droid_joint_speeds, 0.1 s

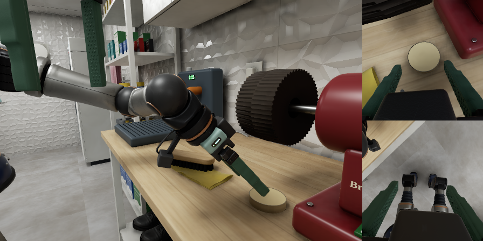R joints 120 2 -93 73 -60 97 -108, 409 40 1108, 0 0 -100, 0 -100 0, 80. L joints 65 35 -68 93 28 -92 79, 599 251 909, 57 35 -74, 51 -86 -1, 71. Torso joints 318. Camera 582 -139 1100, -28 94 -19, 96 28 -4

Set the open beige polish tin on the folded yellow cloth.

[0.00, 0.01, 0.00, 0.01, 0.00, 0.00, 0.00, 0.00, -0.01, 0.01, 0.00, -0.04, -0.01, 0.05, -0.02, 0.00, 0.000]
